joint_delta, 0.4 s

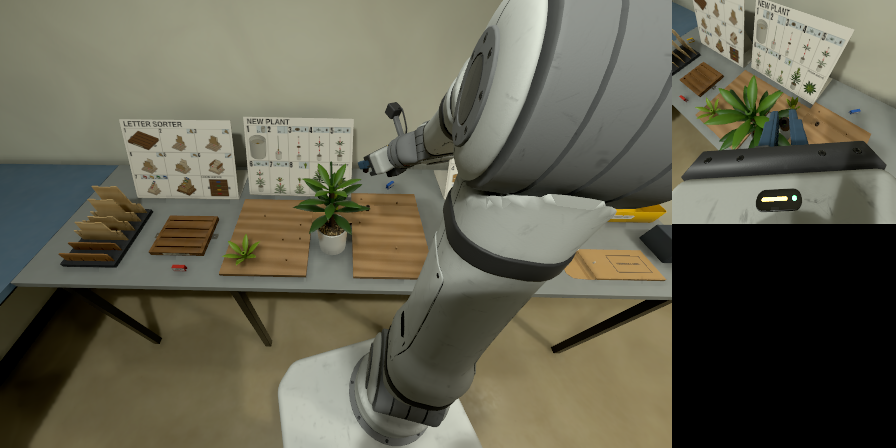R joints 28 0 130 73 38 72, 526 -95 328, 71 30 -64, 40 -92 1, 14. Torso joints 485. Base. Camera -1 130 739, 63 -17 -75, -26 -97 0

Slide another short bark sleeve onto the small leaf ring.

R436425506430512610486 B500500500
